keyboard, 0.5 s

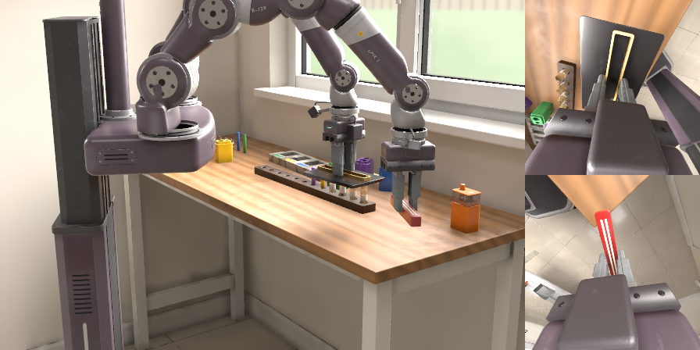R 277 398 1298, 0 100 1, 100 0 8, 19. L 190 404 1614, 0 100 0, -78 0 -62, 27. Base. Camera 1371, 0 25 97, 100 1 0

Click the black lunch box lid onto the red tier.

R> x18 L> x26 B -30 123 10.1
